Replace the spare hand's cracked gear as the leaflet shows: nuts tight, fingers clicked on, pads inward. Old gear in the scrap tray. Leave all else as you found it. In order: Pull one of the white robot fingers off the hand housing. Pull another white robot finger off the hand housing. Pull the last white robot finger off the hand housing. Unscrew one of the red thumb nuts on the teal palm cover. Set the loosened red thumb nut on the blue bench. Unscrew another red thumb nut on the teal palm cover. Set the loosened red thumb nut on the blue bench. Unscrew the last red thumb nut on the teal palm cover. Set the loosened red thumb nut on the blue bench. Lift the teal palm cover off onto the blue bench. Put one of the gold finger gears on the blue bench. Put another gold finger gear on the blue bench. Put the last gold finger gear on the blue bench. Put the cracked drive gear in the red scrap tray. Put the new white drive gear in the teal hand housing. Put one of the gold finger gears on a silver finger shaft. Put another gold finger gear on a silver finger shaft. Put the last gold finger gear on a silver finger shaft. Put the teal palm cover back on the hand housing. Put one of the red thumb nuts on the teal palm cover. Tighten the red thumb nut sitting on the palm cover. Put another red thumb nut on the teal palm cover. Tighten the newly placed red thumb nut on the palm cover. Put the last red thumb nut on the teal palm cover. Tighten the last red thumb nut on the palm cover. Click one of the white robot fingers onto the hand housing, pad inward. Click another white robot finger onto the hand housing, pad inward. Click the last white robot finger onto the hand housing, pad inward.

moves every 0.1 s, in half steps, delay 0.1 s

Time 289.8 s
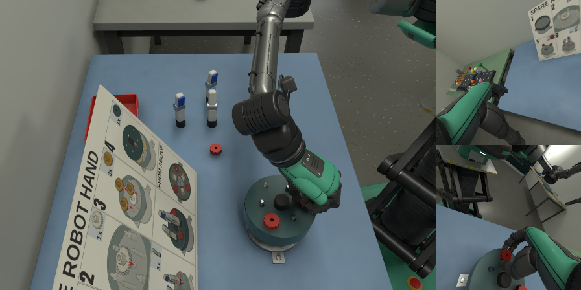C552 R546642338498600503590503457017t514530624i525562625m507563625r491540561l479539555e539589423 L589610271501600500575499567096t515512623i521394624m504394625r488393622l472396602e681601270

R501500503498610499500r499501497l500501498
R501500503498604499500e515478574
R501500503497594501500
R502500501497586501500t504524491r500501498l500501498
R502500501500582500500
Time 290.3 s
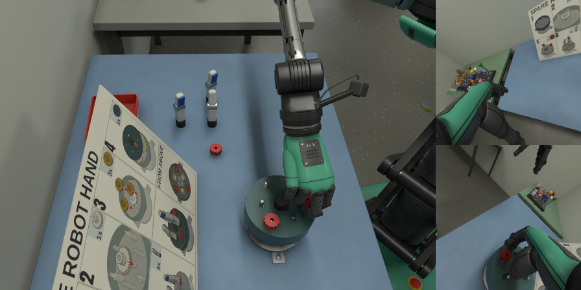C552 R546642338498600502517502401017t514531624i525562625m507563625r490541558l479540552e542584444 L589610271501600500575499567096t515512623i521394624m504394625r488393622l472396602e681601270

R502500501500584500500
R502500501500586500500r500502499l500501500
R502500501502590501500
R502500501502602501500
R502500501501612503500
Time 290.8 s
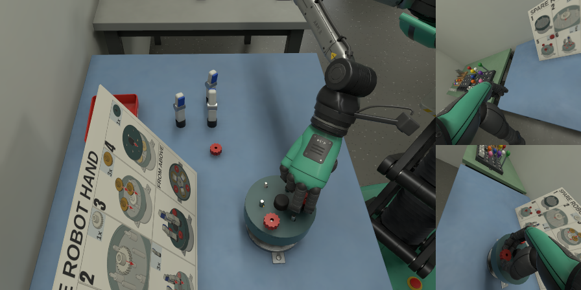C552 R545642338499600501439500421017t515531624i525562625m507563625r490543556l478542551e541582442 L589610271501600500575499567096t515512623i521394624m504394625r488393622l472396602e681601270

R500500500501618503500e494482388
R501500498501620503500
R500502500502620501500t506525491m498488495e510494385
R500502500503614499500e520484396
R501500498503602499500e530460411
